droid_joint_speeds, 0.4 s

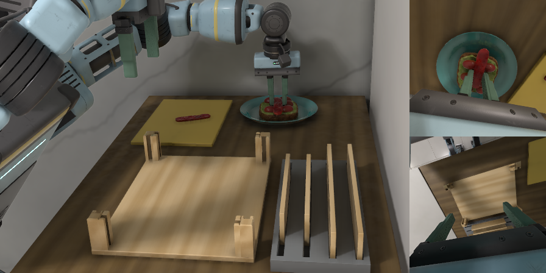R joints 167 -1 -76 65 -57 115 -102, 430 45 293, 0 0 -100, 0 100 0, 110. L joints -18 129 46 59 113 -87 96, 604 536 47, 0 6 -100, -100 -10 -1, 20. Torso joints 226. Base. Camera 765 -873 557, -23 89 -39, 97 22 -6

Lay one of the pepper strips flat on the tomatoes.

[0.00, 0.00, 0.00, 0.00, 0.00, 0.00, 0.00, 0.00, 0.01, 0.04, 0.02, -0.12, 0.04, -0.07, -0.06, 0.82, 0.000, 0.000, 0.000, 0.000]
